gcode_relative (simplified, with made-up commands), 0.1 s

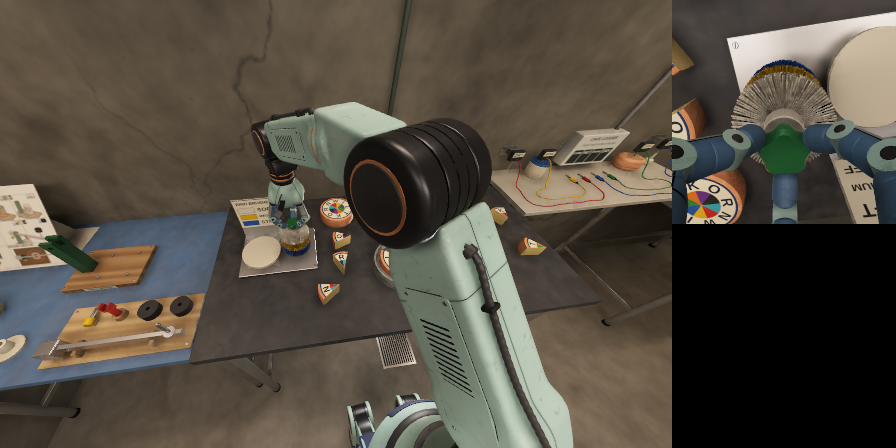R 511 258 158, 0 0 -100, 63 78 0, 29, tips 0 -23 146, 20 12 146, -19 12 145. Base. Camera 51 198 628, 67 -10 -73, -15 -99 0

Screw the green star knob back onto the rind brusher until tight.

G91 G1 X-0.4 Y0.0 Z-0.2 A0.0 B0.2 C-11.9 S14.5
